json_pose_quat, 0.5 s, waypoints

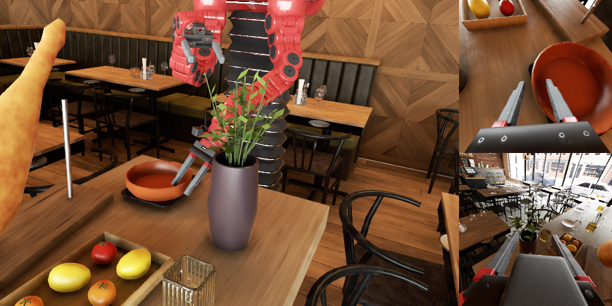R 728 169 416, 69 64 -32, 68 -73 0, 70. L 774 128 53, 59 -29 -75, -25 -95 17, 45. Camera 1534 625 533, -84 -39 -38, -44 90 6
{"right": {"position": [0.728, 0.169, 0.416], "rotation": [0.211, -0.757, -0.298, -0.541], "gripper": 0.070}, "left": {"position": [0.774, 0.128, 0.053], "rotation": [0.123, 0.932, -0.092, 0.329], "gripper": 0.045}}

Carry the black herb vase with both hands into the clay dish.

{"right": {"position": [0.728, 0.168, 0.416], "rotation": [0.213, -0.759, -0.294, -0.541]}, "left": {"position": [0.763, 0.140, 0.090], "rotation": [0.123, 0.932, -0.091, 0.328]}}
